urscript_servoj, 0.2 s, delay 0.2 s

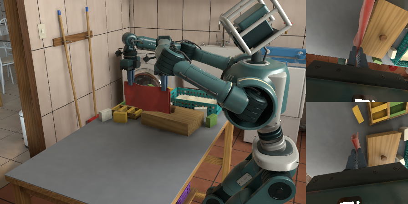R joints 103 15 -85 51 -86 104 52, 591 -130 243, 1 0 -100, -25 -97 0, 6. L joints 116 -1 -95 77 -63 90 63, 414 -84 241, -1 -1 -100, -24 -97 1, 6. Torso joints 348. Base. Camera 110 1268 693, 24 -90 -35, -97 -25 -1
servoj([1.7995, 0.2578, -1.4793, 0.8848, -1.4961, 1.8211, 0.9036]) # right
rq_move(241) # right
servoj([2.0220, -0.0148, -1.6612, 1.3439, -1.1031, 1.5783, 1.0959]) # left
rq_move(241) # left
set_torso([0.348])
set_base([0.000, 0.000, 0.0000])

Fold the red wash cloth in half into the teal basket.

servoj([1.7993, 0.2574, -1.4793, 0.8835, -1.4963, 1.8209, 0.9022]) # right
rq_move(238) # right
rq_move(238) # left
set_base([-0.033, -0.068, 0.0077])
